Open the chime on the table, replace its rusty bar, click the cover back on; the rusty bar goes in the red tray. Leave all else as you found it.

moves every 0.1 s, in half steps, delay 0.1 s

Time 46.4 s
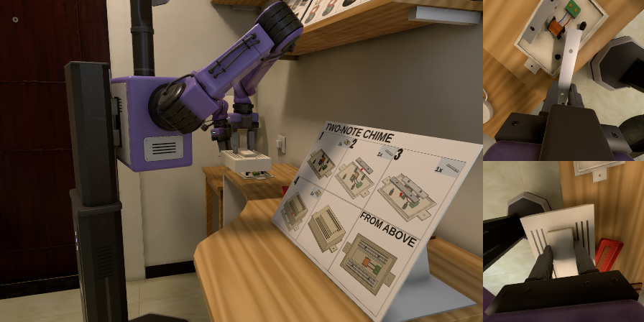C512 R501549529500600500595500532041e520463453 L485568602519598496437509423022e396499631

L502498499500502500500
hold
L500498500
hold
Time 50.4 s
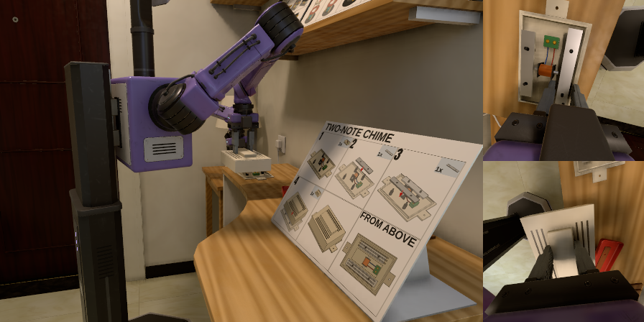C512 R501549530500600501595500532041e520463454 L501578596514598487406508467033e416502630

R514500596 L500464500
R517500618 L491438511500500500509
R518500629 L478418531e456478507
R519502637 L457418557500500500519
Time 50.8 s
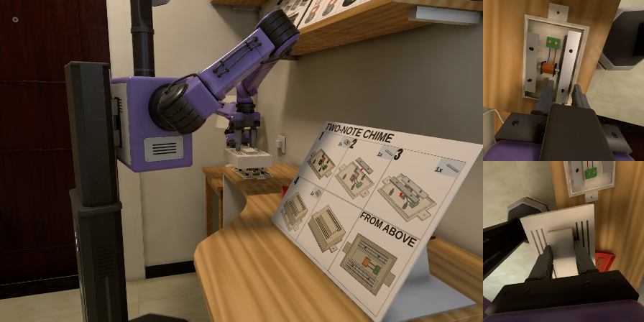C512 R504549550500600500595500532041e520465470 L499568599514598487406509466055e414499630

R515504639 L439434583
R515510642 L424452603500502500515
R514512640502498499500 L417466615
R515516639 L416470616501500502514
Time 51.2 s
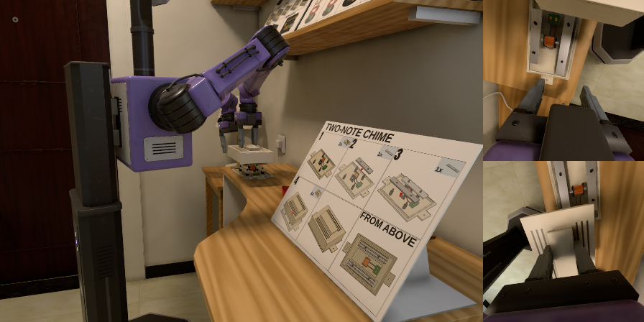C512 R507551570500600499595500532041e516471490 L489560612514598487406509467072e398499631

R515518639502496499500 L416470614500500503500
R514524630 L422472604500500503508
R512530614 L433478589
R509538585503498498500 L452486564
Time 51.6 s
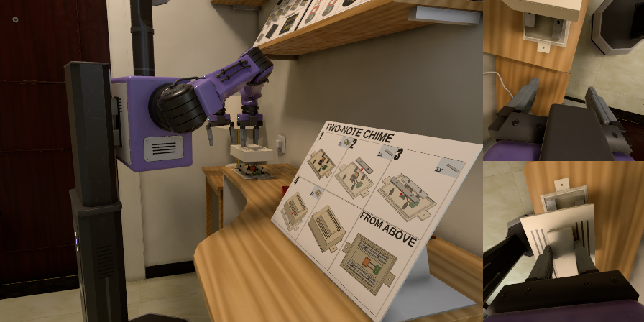C512 R509555593500600499594501533041e506484509 L475556631514598487406509467094e385501630

R505548553 L474492536
R504544527
R504530509
L500498500
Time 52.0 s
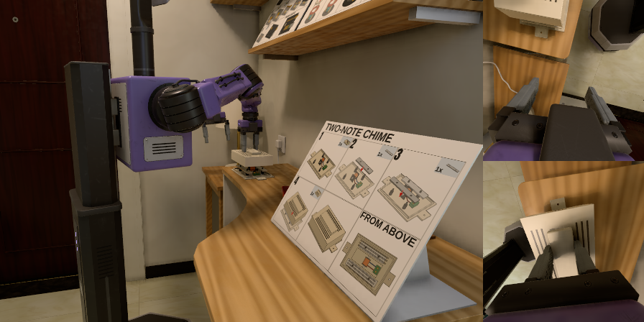C512 R509562598500600500594500534041e501492515 L473555634513598487406508467094e382501630

hold
hold
hold
R501512494501500502500
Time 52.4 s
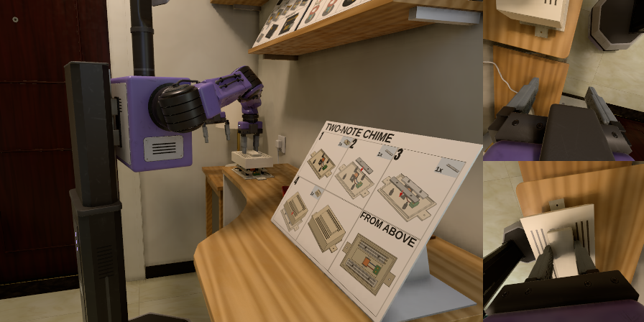C512 R509562598500600500594499534041e501492515 L473555634513598487406508467094e382501630

R502524489
R502536489
R501538492
R500534497
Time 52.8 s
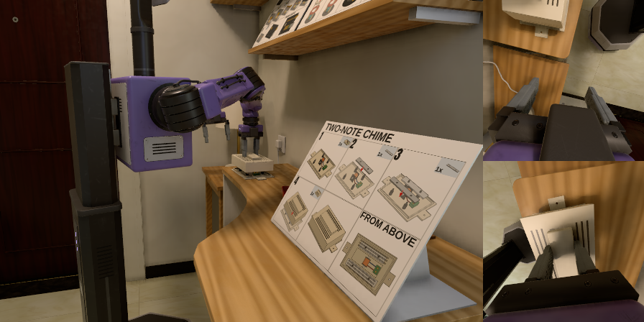C512 R510567597500600501594500534041e504494514 L473555634513598487406508467094e382501630

R499528498
R500522500
R502518499
hold
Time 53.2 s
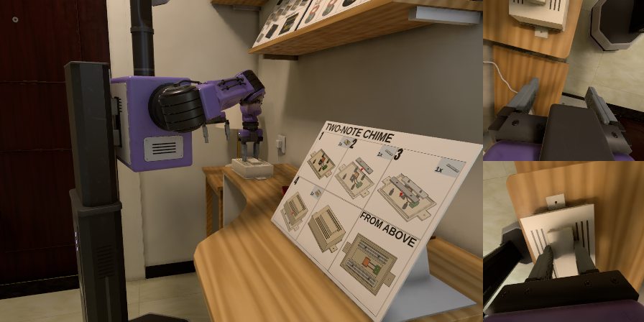C512 R509571597501600501594499534042e503496515 L473555634513598487406508467094e382501630

R502510499501498502500
hold
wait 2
R500512500
R500518500
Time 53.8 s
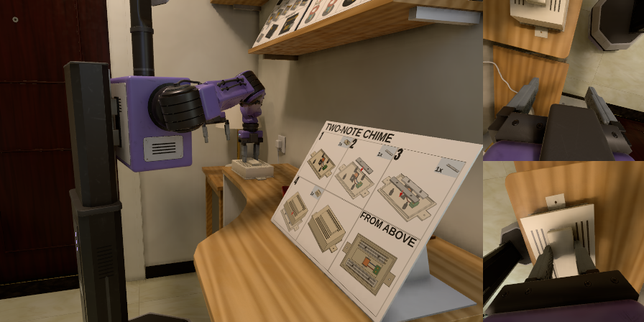C512 R510571597500600501594499534041e504496515 L473555634513598487406508467094e382501630

R500522500
R500528500
hold
hold
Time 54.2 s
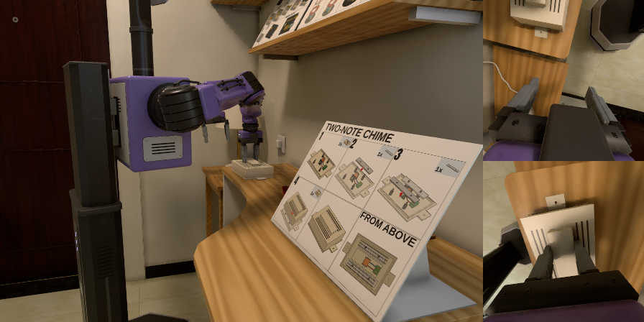C512 R510571597500600501594499534042e504497515 L472554634513598487406508467094e382501630

R500516500
R500506500
R500496500
R500488500
R500486500
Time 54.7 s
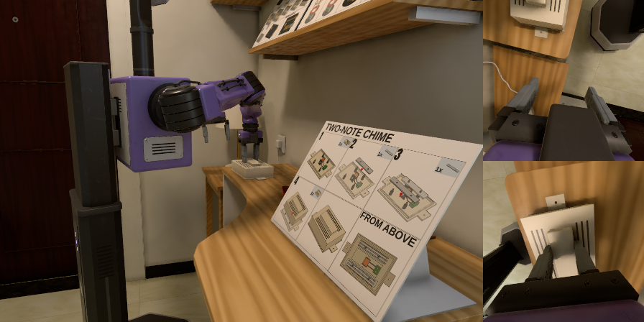C512 R510571597500600501594499534041e504496514 L473555634513598487406508467094e382501630

hold
hold
hold
R500494497
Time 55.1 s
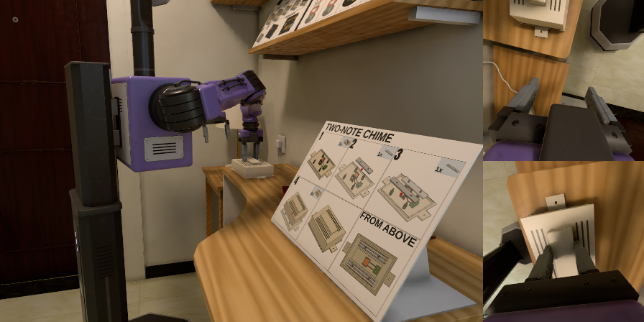C512 R510570597500600501594500535041e504496514 L473555634513598487406508467094e382501630

hold
hold
R499496498
R499500498
R500508500e494500502
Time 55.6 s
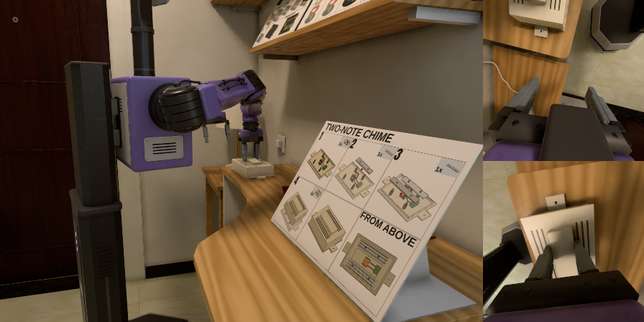C512 R510570597500600501594500535041e504495514 L473555634513598487406508467094e382501630

R500510500
hold
R499502498500500500523
hold
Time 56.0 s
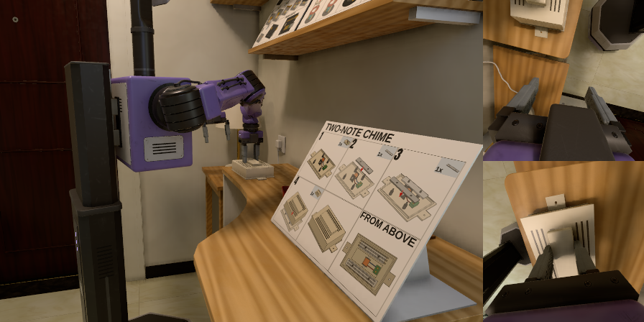C512 R510571597500600502594499535059e504496515 L473555634513598487406508467094e382501630

hold
hold
R500488500
R500464500
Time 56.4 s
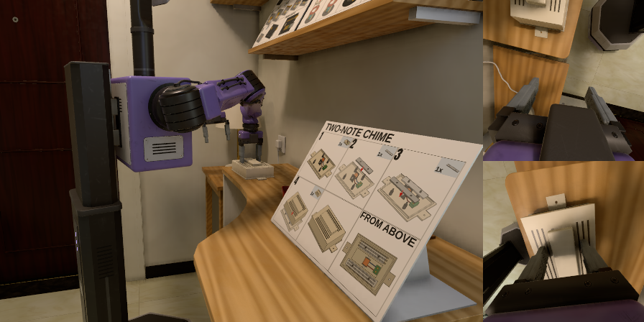C512 R510571597500600501594500535064e504495515 L473555634513598487406508467094e382501630

R493432493500500500506
R480404482
R461394466500502500517
R440398450
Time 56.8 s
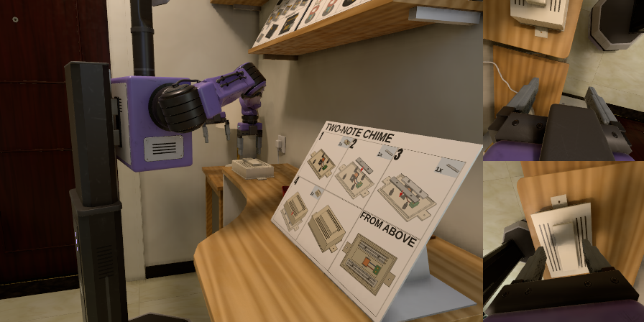C512 R507558595500600502594499535086e505487511 L473555634513598487406508467094e382501630

R431416441498500501508
R433434444
R451456459
R471476476
